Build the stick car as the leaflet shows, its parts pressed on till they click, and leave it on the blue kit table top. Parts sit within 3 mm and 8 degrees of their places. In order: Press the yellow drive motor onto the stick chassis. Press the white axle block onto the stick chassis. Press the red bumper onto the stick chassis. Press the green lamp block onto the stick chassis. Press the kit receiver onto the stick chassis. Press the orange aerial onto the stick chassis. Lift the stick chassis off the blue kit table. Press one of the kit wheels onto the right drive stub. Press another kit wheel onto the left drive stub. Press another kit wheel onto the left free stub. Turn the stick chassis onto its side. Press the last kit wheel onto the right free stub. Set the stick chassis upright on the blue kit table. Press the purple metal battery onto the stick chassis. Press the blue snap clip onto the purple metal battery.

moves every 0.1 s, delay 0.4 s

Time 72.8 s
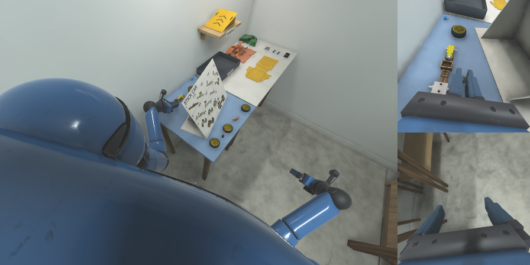C559 R638688293517583553586514451094e560653222 L459678413551558564578500438013e451649298

L494502511493500499500
L491502517489500499500
L489503520487500500500
L489503520487500500500
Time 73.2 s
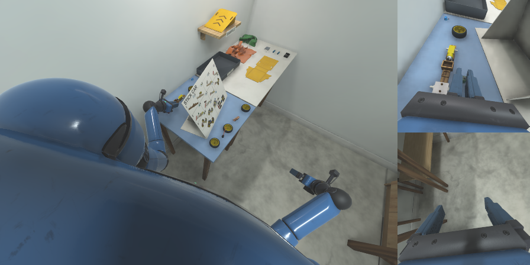C559 R638688293517583554586514451094e560653222 L458679414551559563578499438013e451649300

L491503516489500500500
L494504509493500500500
L497506504497500500500
L499506501
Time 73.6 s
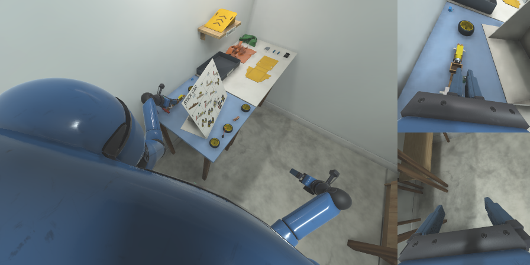C559 R638688293517583553586514451094e560653222 L454680421552567553578489439013e447644311

L500504500
L500502500
L500501501
L500500502501500500500
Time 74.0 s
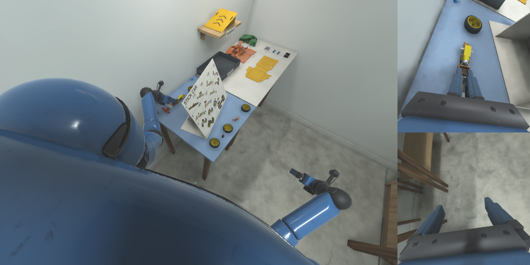C559 R638688293517583554586514451094e560653222 L452682425552571547578483440013e444638321

L500500501503500500500
L500500500507500500500
L499500499509500501500
L500500499510499501500
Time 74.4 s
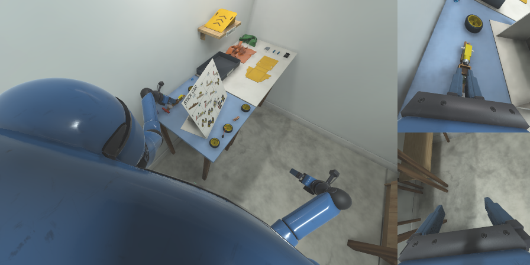C559 R638688293517583554586514451094e560653222 L452683425552571547578483440013e444638321

L500500499510500500500
L500501499510500500500
L500502499509500500500
L500503499506500500500
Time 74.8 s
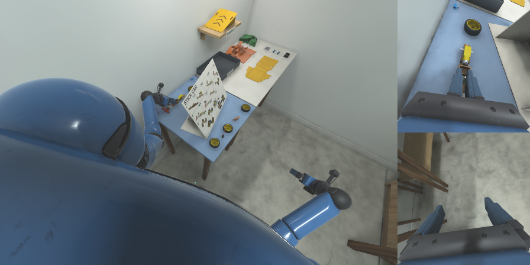C559 R638688293517583554586514451094e560653222 L452683425551565556579492439013e445641316

hold
hold
hold
L500502500
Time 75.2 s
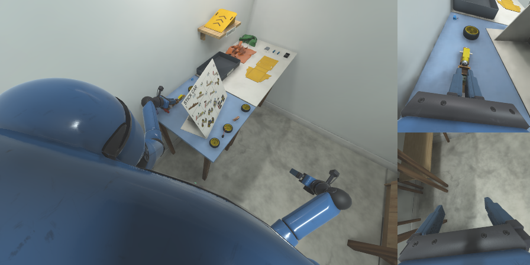C559 R638688293517583554586514451094e560653222 L452683425551558564578499438013e446643312

L500504500
L500506500
L500508500
L500511500
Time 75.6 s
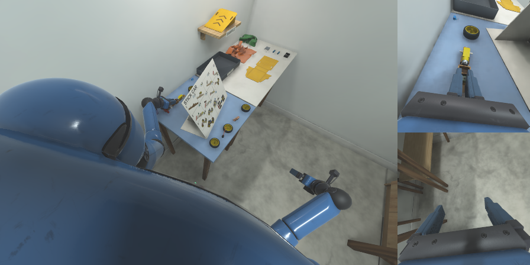C559 R638688293517583553586514451094e560653222 L452684425551557564578500438013e446644311

L500512500
L500512500
hold
L500512500
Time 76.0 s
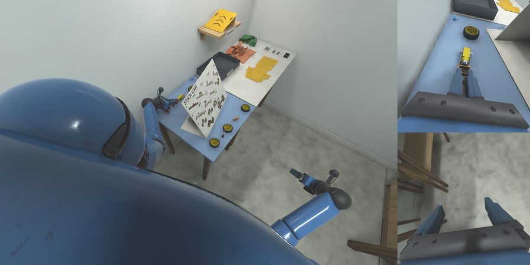C559 R638688293517583554586514451094e560653223 L452684426551556565578500438013e446643312

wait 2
L500509500
L500506500
L500503500
L500501500499500500513
L500500500
hold
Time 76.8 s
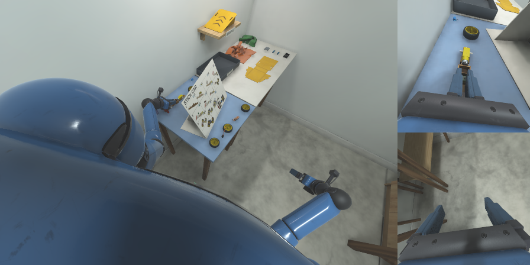C559 R638688293517583554586514451094e560653223 L452684426551556565578500438013e446643312

hold
hold
hold
L499491499
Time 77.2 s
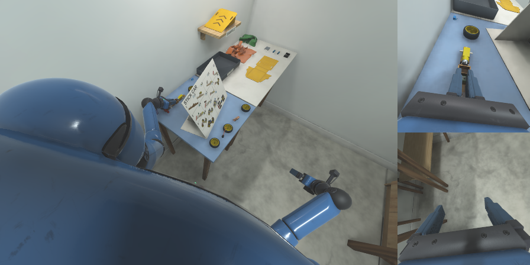C559 R638688293517583553586514451094e560653222 L452684425551557564578499438021e446644311

L499480499500500500518
L506471505
L516465512
L523462518501501500500
L528462522
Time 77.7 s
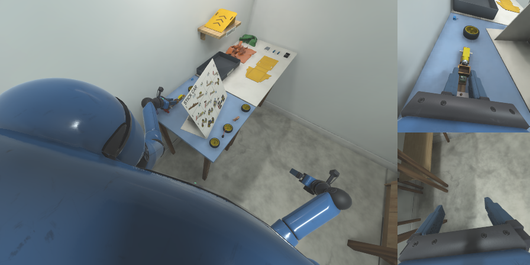C559 R638688293517583553586514451094e560653222 L452681425551557564578500438026e446644311

L529462524500501500500
L529462524500501500500
L529461524501501500500
L529461524501501500500
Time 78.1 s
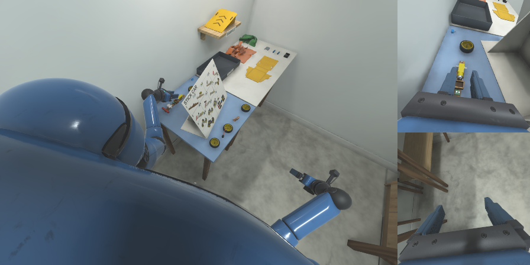C559 R639688293517583554586514451094e560653222 L458668429552557564578500437041e448642315

L529461523501501500500
L529461523
L529462523501501500500
L529461524501502499500
